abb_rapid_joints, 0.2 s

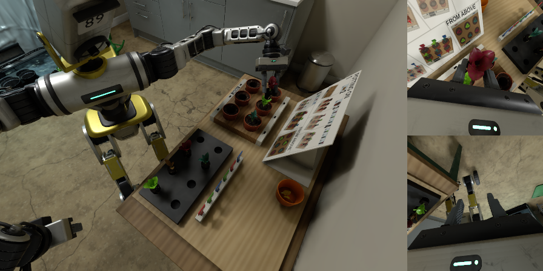R joints 119 42 -123 95 -55 90 46, 403 -220 173, -34 2 -94, -6 -100 0, 54. L joints 108 125 -87 95 -66 85 -53, 246 580 207, 58 -28 -77, -43 -90 0, 35. Torso joints 334. Base. Camera 669 50 748, -52 28 -81, 48 88 0
T_ROB_R: MoveAbsJ [118.9,41.8,-123.1,94.8,-54.7,89.8,46.1], vmax, fine, tool0;
T_ROB_R: g_MoveTo 53.6;
T_ROB_L: MoveAbsJ [108.1,125.2,-87.4,95.3,-66.3,84.8,-53.1], vmax, fine, tool0;
T_ROB_L: g_MoveTo 34.6;
Set_torso [334.4];
Set_base [0.0,0.0,0.0];

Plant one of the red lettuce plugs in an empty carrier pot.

T_ROB_R: MoveAbsJ [119.0,41.8,-123.0,94.7,-54.6,90.0,46.1], vmax, fine, tool0;
T_ROB_L: MoveAbsJ [108.0,124.8,-87.2,84.6,-66.6,87.7,-60.5], vmax, fine, tool0;
T_ROB_L: g_MoveTo 31.6;
Set_torso [333.3];
